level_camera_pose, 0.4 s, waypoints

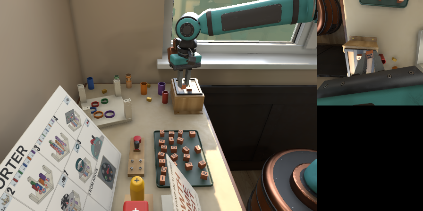R 111 435 803, 0 100 -1, -94 0 -34, 19. Camera 572, 2 56 83, 100 -3 0
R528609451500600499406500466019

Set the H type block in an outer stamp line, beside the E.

R527612459500600500400500494000
